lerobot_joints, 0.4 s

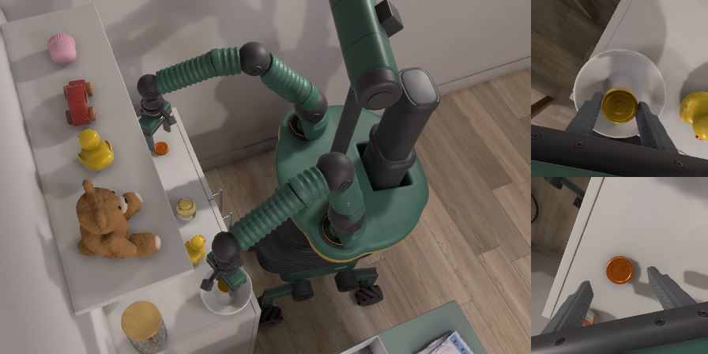R joints 3 33 -3 82 1 66 -144, 555 -239 870, 0 0 -100, 67 75 0, 79. L joints 7 12 -11 106 2 63 10, 436 308 910, 0 0 -100, 48 -88 0, 49. Torso joints 485. Base. Camera 531 794 2361, -17 -48 -86, -97 22 6
{"right_j1.pos": 3.1, "right_j2.pos": 32.6, "right_j3.pos": -2.6, "right_j4.pos": 81.5, "right_j5.pos": 1.5, "right_j6.pos": 65.7, "right_j7.pos": -144.1, "right_grip.pos": 72, "left_j1.pos": 6.6, "left_j2.pos": 11.7, "left_j3.pos": -11.2, "left_j4.pos": 105.6, "left_j5.pos": 2.5, "left_j6.pos": 62.6, "left_j7.pos": 9.7, "left_grip.pos": 45, "t1.pos": 484.9, "forward.pos": 0.0, "left.pos": 0.0, "turn_left.pos": 0.0}

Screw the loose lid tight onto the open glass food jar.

{"right_j1.pos": 3.2, "right_j2.pos": 33.4, "right_j3.pos": -2.6, "right_j4.pos": 81.6, "right_j5.pos": 1.5, "right_j6.pos": 64.9, "right_j7.pos": -144.2, "right_grip.pos": 69, "left_j1.pos": 6.6, "left_j2.pos": 12.1, "left_j3.pos": -11.1, "left_j4.pos": 106.1, "left_j5.pos": 2.6, "left_j6.pos": 61.7, "left_j7.pos": 9.7, "left_grip.pos": 36, "t1.pos": 484.8, "forward.pos": 0.0, "left.pos": -0.1, "turn_left.pos": 0.0}
